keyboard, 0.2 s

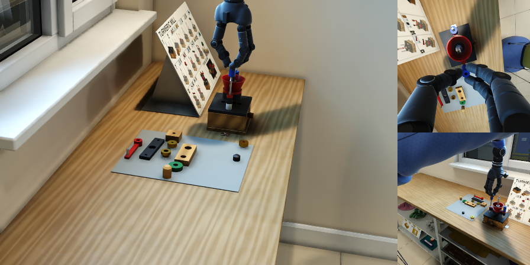R 129 594 1781, 4 100 -3, 85 -5 -52, 4, tips 0 -13 176, 15 14 178, -15 12 178. Base. Camera 814, 2 42 91, 100 -6 0

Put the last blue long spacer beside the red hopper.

> f2 s1 x4
